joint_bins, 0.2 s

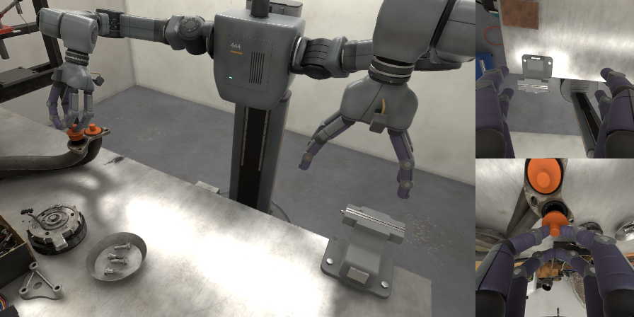R joints 52 88 -39 115 -100 82 126, 578 -380 196, 41 -5 -91, 16 99 1, 12, tips 22 -15 175, 22 16 175, -22 8 172, -22 -7 172. L joints 132 59 -117 75 -73 105 -77, 620 396 341, 0 0 -100, 0 -100 0, 151, tips 22 88 176, 22 -88 176, -22 -88 176, -22 88 176. Torso joints 651. Camera 1132 347 682, -76 -27 -59, -38 92 7

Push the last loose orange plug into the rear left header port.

123 135 124 134 125 113 132 0 128 128 128 128 128 128 128 128 128 128 128 128 128 128 128 127 128 128 128 255 128 128 128 128 128 128 128 128 128 128 128 128 128
